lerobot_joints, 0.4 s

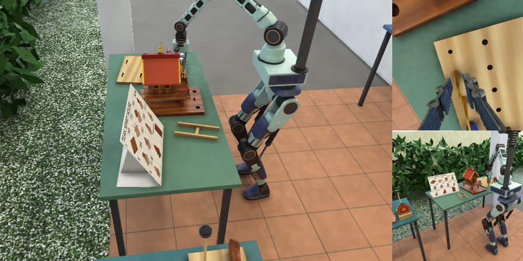R joints 35 50 8 93 -9 37 -103, 500 -261 818, 0 0 -100, 99 -16 0, 26. Torso joints 375. Base. Camera 740 1666 1903, -14 -76 -63, -99 15 4
{"j1.pos": 34.6, "j2.pos": 50.2, "j3.pos": 7.6, "j4.pos": 92.8, "j5.pos": -9.3, "j6.pos": 37.5, "j7.pos": -103.1, "grip.pos": 18, "t1.pos": 375.1, "forward.pos": 0.0, "left.pos": 0.0, "turn_left.pos": 0.0}

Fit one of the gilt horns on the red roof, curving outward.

{"j1.pos": 34.3, "j2.pos": 53.9, "j3.pos": 7.2, "j4.pos": 91.8, "j5.pos": -9.9, "j6.pos": 34.8, "j7.pos": -102.7, "grip.pos": 18, "t1.pos": 375.2, "forward.pos": -0.1, "left.pos": 0.2, "turn_left.pos": 0.0}
